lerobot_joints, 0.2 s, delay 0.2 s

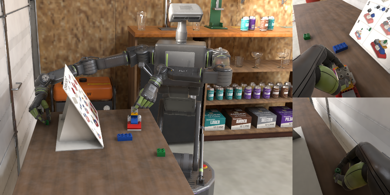R joints 61 68 -58 41 120 -51 -7, 560 -598 762, 26 54 -80, 90 -44 -1, 4, tips 16 32 124, 16 58 125, 7 45 62, -10 43 56, -22 42 51. L joints 86 3 -89 97 38 -72 122, 485 -185 830, 11 -56 -82, -99 -15 -3, 14, tips 17 -26 124, 15 -66 125, 7 -45 63, -10 -43 56, -22 -42 51. Torso joints 242. Base. Camera 2023 78 1382, -94 -13 -31, -14 99 2
{"right_j1.pos": 60.5, "right_j2.pos": 67.7, "right_j3.pos": -57.7, "right_j4.pos": 41.2, "right_j5.pos": 120.3, "right_j6.pos": -51.0, "right_j7.pos": -6.7, "right_grip.pos": 4, "right_thumb_x.pos": 15.7, "right_thumb_y.pos": 32.4, "right_thumb_z.pos": 123.9, "right_index_x.pos": 15.8, "right_index_y.pos": 58.1, "right_index_z.pos": 125.5, "right_middle_x.pos": 6.5, "right_middle_y.pos": 45.0, "right_middle_z.pos": 62.2, "right_ring_x.pos": -10.4, "right_ring_y.pos": 42.7, "right_ring_z.pos": 56.0, "right_little_x.pos": -21.7, "right_little_y.pos": 41.7, "right_little_z.pos": 51.0, "left_j1.pos": 85.9, "left_j2.pos": 3.3, "left_j3.pos": -89.5, "left_j4.pos": 97.1, "left_j5.pos": 38.3, "left_j6.pos": -72.2, "left_j7.pos": 121.8, "left_grip.pos": 15, "left_thumb_x.pos": 17.1, "left_thumb_y.pos": -26.4, "left_thumb_z.pos": 124.2, "left_index_x.pos": 15.2, "left_index_y.pos": -65.9, "left_index_z.pos": 125.0, "left_middle_x.pos": 6.6, "left_middle_y.pos": -45.5, "left_middle_z.pos": 63.0, "left_ring_x.pos": -9.8, "left_ring_y.pos": -42.8, "left_ring_z.pos": 55.8, "left_little_x.pos": -22.2, "left_little_y.pos": -41.5, "left_little_z.pos": 51.0, "t1.pos": 241.8, "forward.pos": 0.0, "left.pos": 0.0, "turn_left.pos": 0.0}

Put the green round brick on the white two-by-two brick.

{"right_j1.pos": 68.6, "right_j2.pos": 69.2, "right_j3.pos": -57.5, "right_j4.pos": 42.6, "right_j5.pos": 114.2, "right_j6.pos": -57.9, "right_j7.pos": -2.3, "right_grip.pos": 0, "right_thumb_x.pos": 16.5, "right_thumb_y.pos": 43.0, "right_thumb_z.pos": 120.7, "right_index_x.pos": 17.7, "right_index_y.pos": 47.9, "right_index_z.pos": 121.9, "right_middle_x.pos": 6.5, "right_middle_y.pos": 45.0, "right_middle_z.pos": 62.1, "right_ring_x.pos": -10.7, "right_ring_y.pos": 43.0, "right_ring_z.pos": 55.8, "right_little_x.pos": -21.0, "right_little_y.pos": 40.8, "right_little_z.pos": 51.7, "left_j1.pos": 86.0, "left_j2.pos": 3.5, "left_j3.pos": -89.3, "left_j4.pos": 97.2, "left_j5.pos": 38.7, "left_j6.pos": -72.4, "left_j7.pos": 121.6, "left_grip.pos": 18, "left_thumb_x.pos": 17.1, "left_thumb_y.pos": -23.2, "left_thumb_z.pos": 124.3, "left_index_x.pos": 15.0, "left_index_y.pos": -69.2, "left_index_z.pos": 125.1, "left_middle_x.pos": 6.6, "left_middle_y.pos": -45.5, "left_middle_z.pos": 63.0, "left_ring_x.pos": -9.9, "left_ring_y.pos": -43.0, "left_ring_z.pos": 55.7, "left_little_x.pos": -21.9, "left_little_y.pos": -41.5, "left_little_z.pos": 50.9, "t1.pos": 241.9, "forward.pos": -0.1, "left.pos": 0.1, "turn_left.pos": 0.0}
